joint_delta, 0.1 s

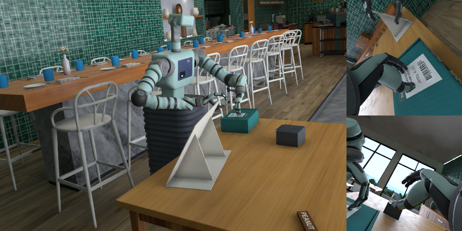R joints 12 70 -40 129 -48 -48 144, 466 -227 187, 77 41 -49, 56 -7 82, 50, tips 12 8 104, 18 70 105, 4 70 105. L joints 61 12 -46 78 77 -79 6, 504 -98 96, 6 2 -100, -27 96 0, 36, tips 12 -15 104, 18 -64 105, 3 -64 105. Torso joints 250. Base. Camera 1269 -1925 642, -54 80 -26, 84 54 -10

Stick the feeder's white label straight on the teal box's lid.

R501499500499500500500501t501499500i500501500m500500500 L493496497493495510491501t500500500i500500500m500500500 B500500500
